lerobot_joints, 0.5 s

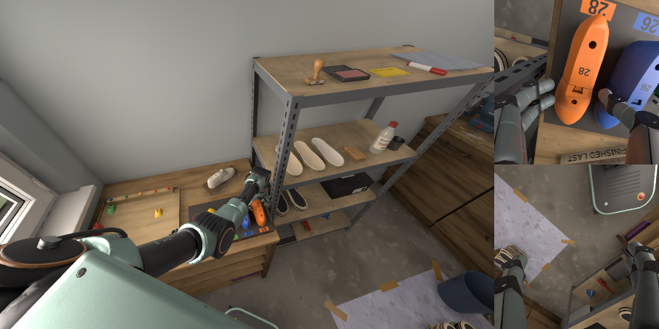R joints -45 8 132 0 -86 -75, 182 -281 937, 1 -10 -100, 15 98 -10, 126, tips 0 -75 146, 12 74 147, -12 74 147. L joints 34 -10 46 -10 -79 -35, 586 141 907, 3 1 -100, -74 68 -2, 57, tips 0 38 145, 12 -36 146, -12 -37 146. Torso joints 917. Base. Camera 128 27 1680, 65 24 -72, 35 -94 0
{"right_j1.pos": -45.1, "right_j2.pos": 8.4, "right_j3.pos": 131.6, "right_j4.pos": 0.2, "right_j5.pos": -86.1, "right_j6.pos": -75.5, "right_grip.pos": 100, "right_thumb_x.pos": 0.0, "right_thumb_y.pos": -74.9, "right_thumb_z.pos": 145.6, "right_index_x.pos": 11.5, "right_index_y.pos": 73.7, "right_index_z.pos": 146.7, "right_middle_x.pos": -11.5, "right_middle_y.pos": 73.7, "right_middle_z.pos": 146.7, "left_j1.pos": 34.4, "left_j2.pos": -10.2, "left_j3.pos": 45.7, "left_j4.pos": -9.6, "left_j5.pos": -78.7, "left_j6.pos": -35.2, "left_grip.pos": 45, "left_thumb_x.pos": 0.0, "left_thumb_y.pos": 37.5, "left_thumb_z.pos": 145.4, "left_index_x.pos": 11.5, "left_index_y.pos": -36.4, "left_index_z.pos": 146.4, "left_middle_x.pos": -11.5, "left_middle_y.pos": -36.5, "left_middle_z.pos": 146.4, "t1.pos": 916.9, "forward.pos": 0.0, "left.pos": 0.0, "turn_left.pos": 0.0}

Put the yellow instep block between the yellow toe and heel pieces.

{"right_j1.pos": -45.1, "right_j2.pos": 8.2, "right_j3.pos": 131.6, "right_j4.pos": 0.0, "right_j5.pos": -86.2, "right_j6.pos": -75.6, "right_grip.pos": 100, "right_thumb_x.pos": 0.0, "right_thumb_y.pos": -74.9, "right_thumb_z.pos": 145.6, "right_index_x.pos": 11.5, "right_index_y.pos": 73.6, "right_index_z.pos": 146.8, "right_middle_x.pos": -11.5, "right_middle_y.pos": 73.6, "right_middle_z.pos": 146.8, "left_j1.pos": 28.6, "left_j2.pos": -8.0, "left_j3.pos": 62.4, "left_j4.pos": -7.9, "left_j5.pos": -89.2, "left_j6.pos": -40.5, "left_grip.pos": 45, "left_thumb_x.pos": 0.0, "left_thumb_y.pos": 38.0, "left_thumb_z.pos": 145.1, "left_index_x.pos": 11.5, "left_index_y.pos": -37.2, "left_index_z.pos": 146.3, "left_middle_x.pos": -11.5, "left_middle_y.pos": -36.6, "left_middle_z.pos": 146.3, "t1.pos": 916.9, "forward.pos": 0.0, "left.pos": 0.0, "turn_left.pos": 0.0}
